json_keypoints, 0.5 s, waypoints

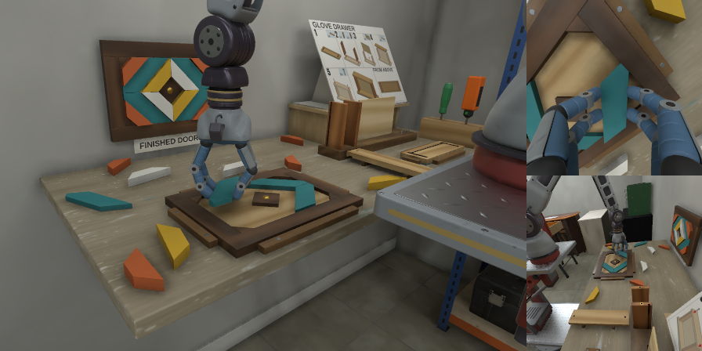R 655 189 41, 0 1 -100, 68 74 0, 33, tips 19 -24 146, 18 25 147, -18 24 146, -18 -25 146. Camera 158 526 287, 71 -62 -34, -64 -76 4
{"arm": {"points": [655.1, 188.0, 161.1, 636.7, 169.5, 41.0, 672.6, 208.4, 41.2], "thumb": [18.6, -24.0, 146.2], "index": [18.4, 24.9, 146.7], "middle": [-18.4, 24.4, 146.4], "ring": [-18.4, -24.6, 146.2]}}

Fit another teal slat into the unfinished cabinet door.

{"arm": {"points": [656.1, 187.0, 151.2, 642.3, 173.3, 31.3, 668.5, 200.7, 31.1], "thumb": [18.6, -13.5, 142.7], "index": [18.4, 9.0, 141.7], "middle": [-18.4, 9.1, 141.8], "ring": [-18.4, -10.4, 141.6]}}
